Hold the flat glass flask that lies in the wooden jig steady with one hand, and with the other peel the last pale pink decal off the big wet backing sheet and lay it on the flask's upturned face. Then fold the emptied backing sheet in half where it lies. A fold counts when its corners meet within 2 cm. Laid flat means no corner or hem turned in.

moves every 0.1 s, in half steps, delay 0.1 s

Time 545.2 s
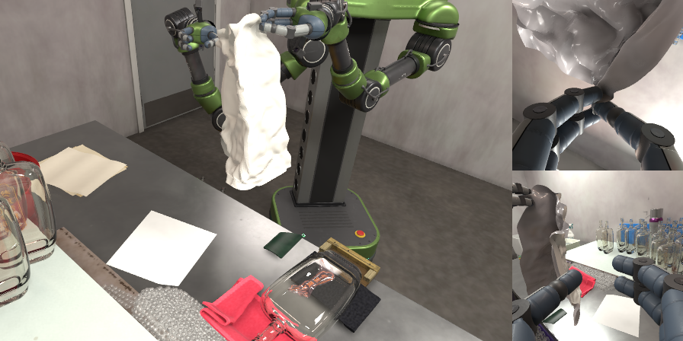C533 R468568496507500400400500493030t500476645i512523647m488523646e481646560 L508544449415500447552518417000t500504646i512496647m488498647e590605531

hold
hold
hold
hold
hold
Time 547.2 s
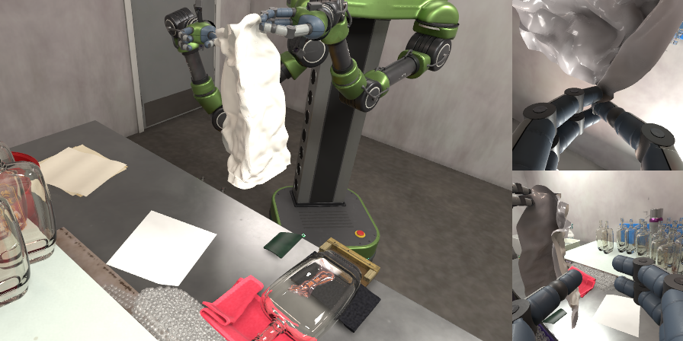C533 R468568496507500400400500493030t500476645i512523647m488523646e481646560 L508544449415500447552518417000t500504646i512496647m488498647e590605531

R532508477491488499500
R546514462489482497500
R553518455487480498500m500502500
R557518454487480498500
R557518454487480498500
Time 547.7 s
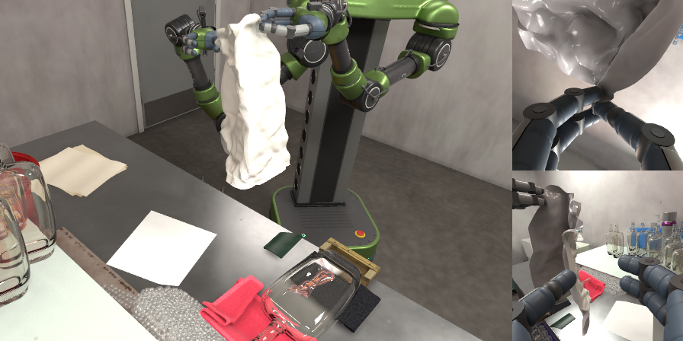C533 R474570491515495401401500485041t500470645i512528647m488529646e486649556 L508544449415500447552518417000t500504646i512496647m488498647e590605531

R554516459487480498500
R545514464489482497500
R531510477
R517504488
R508500498498498501500
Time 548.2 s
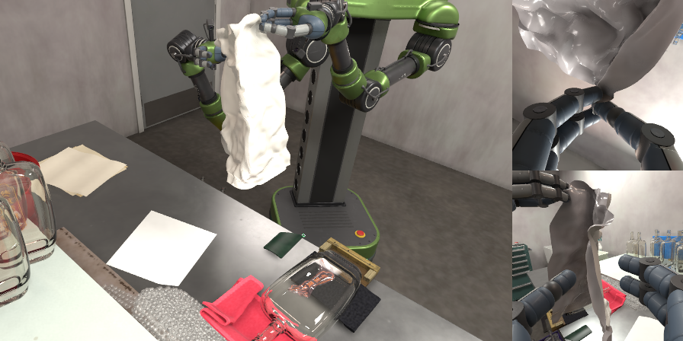C533 R484573482527486405404500473041t500470645i512529647m488529646e493654550 L508544449415500447552518417000t500504646i512496647m488498647e590605531

hold
hold
hold
hold
hold
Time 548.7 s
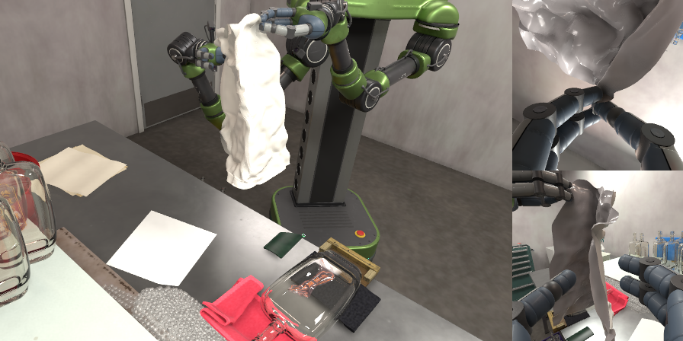C533 R484574482528486405404500472041t500470645i512529647m488529646e494654550 L508544449415500447552518417000t500504646i512496647m488498647e590605531

R505496490t500505500i500495500m500495500
R510492478
R514490466i500495500
R515490462i500498500m500499500
R514490460t500507498i500495499m500495499
R513490462t500502500i500498500m500498500
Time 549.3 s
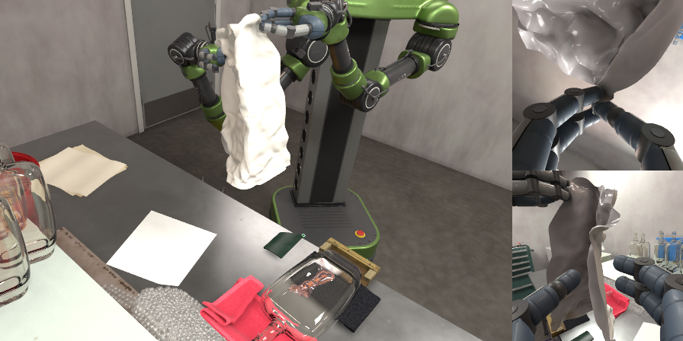C533 R486573477528486405404500472032t500475645i512524647m488524646e494653547 L508544449415500447552518417000t500504646i512496647m488498647e590605531

R513490462t500506499i500495499m500495499
R514490464t500497501i500502500m500501500
R511492475m500501501
R506494487m500502501
hold
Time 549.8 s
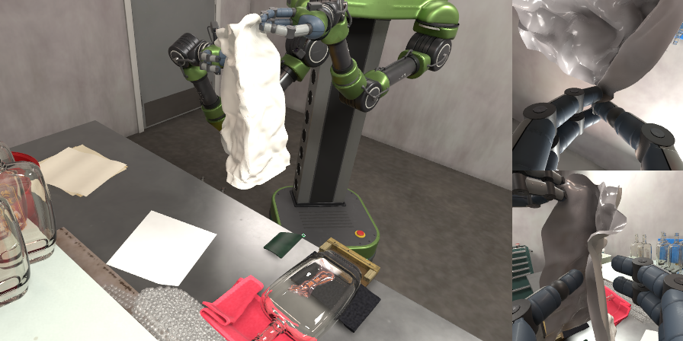C533 R488571469528486405404500472029t500477645i512522646m488522646e495652542 L508544449415500447552518417000t500504646i512496647m488498647e590605531

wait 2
Rt500504500i500496500m500495500
hold
Rt500504500m500495500
Rt500504500i500496500m500495500
Rt500504500i500496500m500495500
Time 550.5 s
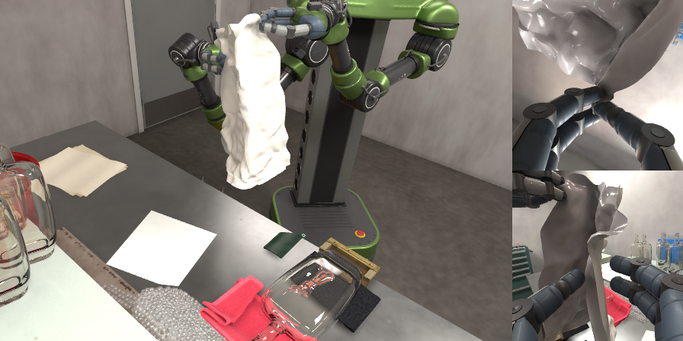C533 R488571468528486405404500472023t500479645i512520646m488519647e495651542 L508544449415500447552518417000t500504646i512496647m488498647e590605531

Rt500504500i500496500m500495500
Rt500504500i500496500m500495500
Rt500504500i500496500m500495500
Rt500504500i500496500m500495500
Rt500504500i500496500m500494499
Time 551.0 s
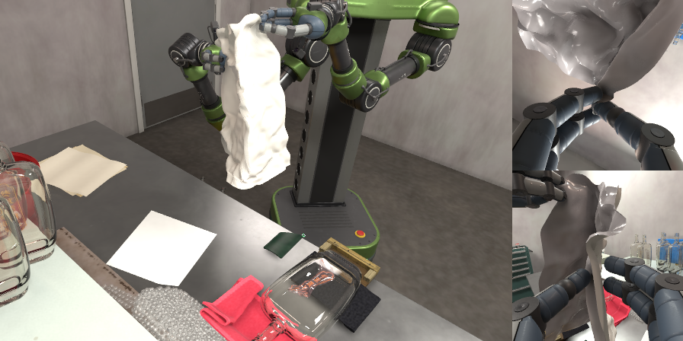C533 R488571468528486405404500472011t500485645i512514646m488512647e495651542 L508544449415500447552518417000t500504646i512496647m488498647e590605531

Rt500504500i500496500m500494499
Rt500504500i500496500m500495500
Rt500504500i500496500m500496500
Rt500505500i500496500m500496500
Rt500505500i500496500m500495500
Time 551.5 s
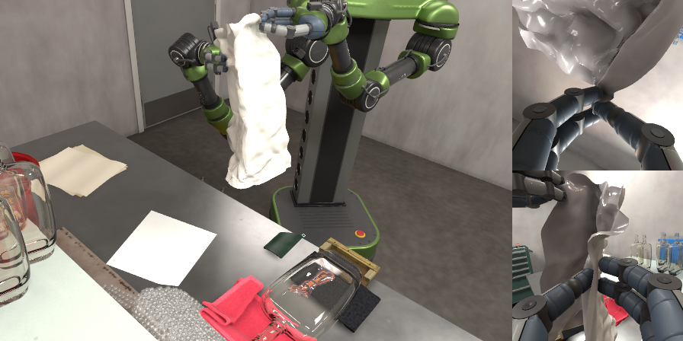C533 R488571468528486405404500472000t500491645i512509646m488505647e495651542 L508544449415500447552518417000t500504646i512496647m488498647e590605531

Rt500506500i500495500
Rt500502499i500494500
Ri500494499
Rt500505498i500497499
Rt500514494i500493496m500490495
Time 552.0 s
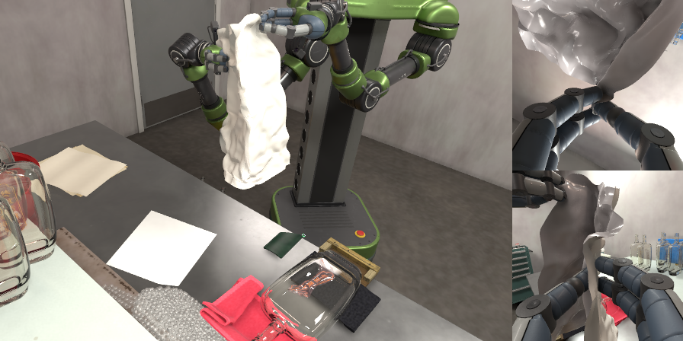C533 R488571468528486405404500472000t500490647i512505648m488504648e495651542 L508544449415500447552518417000t500504646i512496647m488498647e590605531

Rt500521490i500488493m500484492
Rt500526486i500483491m500480489
hold
hold
Rt500522487
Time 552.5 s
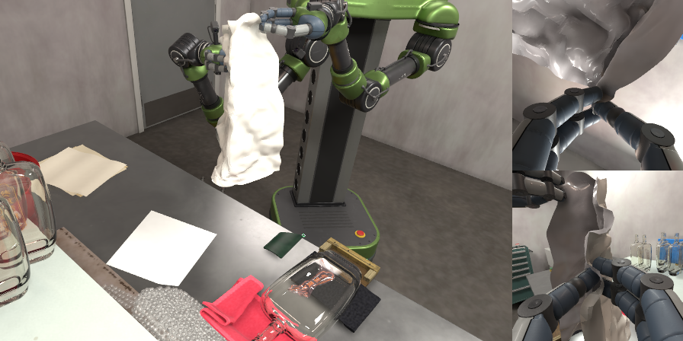C533 R488571468528486405404500472000t500494646i512504646m488502647e495651542 L508544449415500447552518417000t500504646i512496647m488498647e590605531

hold
hold
hold
hold
hold
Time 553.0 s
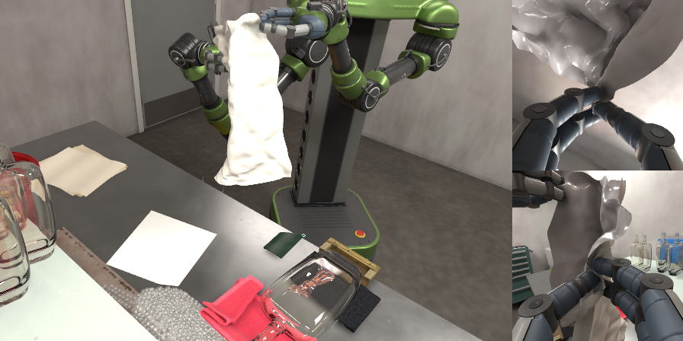C533 R488571468528486405404500472000t500495646i512504646m488502647e495651542 L508544449415500447552518417000t500504646i512496647m488498647e590605531

R490488516 L508498491497512497500
R479478526 L515496480496526495500
R469470535 L521494468496536493500
R468466538500498500500 L523494467496540495500
R465466541 L522494465494540496500
